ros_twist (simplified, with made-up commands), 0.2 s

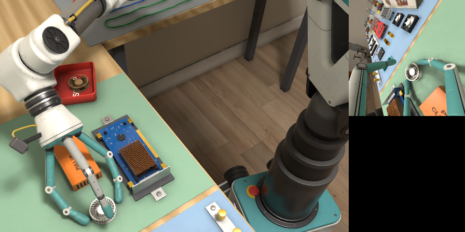R 532 94 27, -28 73 -62, 22 -57 -79, 67, tips 0 -40 199, 34 20 199, -34 21 199. Camera 488 400 630, -18 -61 -77, -96 27 0

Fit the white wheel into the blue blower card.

twist: {linear: {x: 0.000, y: 0.000, z: 0.000}, angular: {x: 0.00, y: 0.00, z: 0.00}}
gripper: {position: 0.061}
thumb: {thumb_x: 0.000, thumb_y: 0.019, thumb_z: 0.000}
index: {index_x: -0.017, index_y: -0.008, index_z: 0.000}
middle: {middle_x: 0.024, middle_y: -0.016, middle_z: 0.000}
